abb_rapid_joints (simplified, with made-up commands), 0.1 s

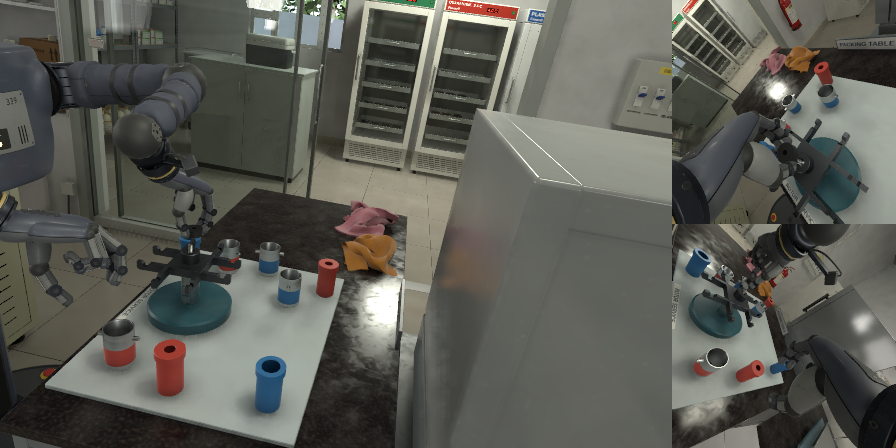R joints 34 64 -20 115 84 -61 -26, 525 -271 227, 34 6 -94, 53 81 24, 47, tips 15 16 124, 23 77 125, 6 77 125, -10 40 66, -21 40 59. L joints 100 0 -101 79 82 -113 146, 530 4 201, 0 0 -100, -31 -95 0, 24, tips 15 -28 124, 24 -67 125, 5 -67 125, -10 -43 56, -22 -42 51. Torso joints 685. Camera 935 -724 599, -16 90 -40, 97 23 13
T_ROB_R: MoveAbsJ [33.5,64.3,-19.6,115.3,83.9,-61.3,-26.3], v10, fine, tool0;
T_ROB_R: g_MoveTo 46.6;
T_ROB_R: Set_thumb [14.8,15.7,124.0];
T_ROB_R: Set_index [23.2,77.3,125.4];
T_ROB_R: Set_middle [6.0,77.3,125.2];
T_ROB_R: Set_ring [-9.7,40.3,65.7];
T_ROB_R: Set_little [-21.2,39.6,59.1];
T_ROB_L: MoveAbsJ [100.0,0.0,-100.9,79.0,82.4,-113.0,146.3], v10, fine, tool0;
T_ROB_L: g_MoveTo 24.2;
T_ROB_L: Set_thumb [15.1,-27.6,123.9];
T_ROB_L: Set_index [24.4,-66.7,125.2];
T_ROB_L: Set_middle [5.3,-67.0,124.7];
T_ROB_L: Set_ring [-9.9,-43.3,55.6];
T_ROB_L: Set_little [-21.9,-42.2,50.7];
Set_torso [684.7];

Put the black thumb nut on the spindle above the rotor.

T_ROB_R: Set_thumb [14.4,15.3,124.0];
T_ROB_R: Set_index [23.1,77.2,125.4];
T_ROB_R: Set_middle [5.4,77.3,125.1];
T_ROB_R: Set_ring [-9.8,40.3,65.4];
T_ROB_R: Set_little [-21.8,39.7,59.1];
T_ROB_L: MoveAbsJ [99.0,-1.6,-100.9,76.6,83.7,-113.7,149.9], v100, fine, tool0;
T_ROB_L: g_MoveTo 9.2;
T_ROB_L: Set_thumb [20.0,-66.7,105.5];
T_ROB_L: Set_index [20.9,-44.5,117.3];
T_ROB_L: Set_middle [5.2,-47.7,116.1];
T_ROB_L: Set_ring [-10.2,-42.7,55.9];
T_ROB_L: Set_little [-21.5,-42.2,50.6];
